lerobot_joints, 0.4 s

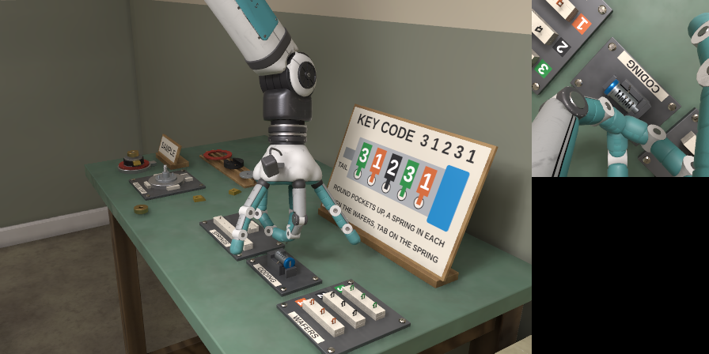R joints 5 66 76 -20 50 -63, 629 -110 49, -20 -25 -95, 27 92 -29, 0, tips 0 -5 133, 89 -29 145, 5 4 134, -6 4 134, -100 -33 140. Torso joints 807. Base. Camera 173 -657 426, 57 74 -36, 80 -61 0
{"j1.pos": 4.5, "j2.pos": 65.8, "j3.pos": 76.0, "j4.pos": -19.7, "j5.pos": 50.5, "j6.pos": -62.6, "grip.pos": 0, "thumb_x.pos": 0.0, "thumb_y.pos": -5.3, "thumb_z.pos": 132.6, "index_x.pos": 88.6, "index_y.pos": -29.0, "index_z.pos": 145.1, "middle_x.pos": 5.3, "middle_y.pos": 3.6, "middle_z.pos": 133.5, "ring_x.pos": -6.3, "ring_y.pos": 4.1, "ring_z.pos": 133.7, "little_x.pos": -99.9, "little_y.pos": -32.7, "little_z.pos": 140.0, "t1.pos": 806.5, "forward.pos": 0.0, "left.pos": 0.0, "turn_left.pos": 0.0}

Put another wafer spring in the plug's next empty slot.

{"j1.pos": 4.6, "j2.pos": 66.0, "j3.pos": 75.6, "j4.pos": -20.4, "j5.pos": 51.3, "j6.pos": -31.7, "grip.pos": 5, "thumb_x.pos": 0.0, "thumb_y.pos": 11.7, "thumb_z.pos": 115.6, "index_x.pos": 88.7, "index_y.pos": -29.1, "index_z.pos": 145.0, "middle_x.pos": -7.7, "middle_y.pos": -11.4, "middle_z.pos": 117.5, "ring_x.pos": 6.6, "ring_y.pos": -8.9, "ring_z.pos": 116.7, "little_x.pos": -100.0, "little_y.pos": -32.4, "little_z.pos": 140.2, "t1.pos": 806.5, "forward.pos": -0.1, "left.pos": 0.1, "turn_left.pos": 0.0}
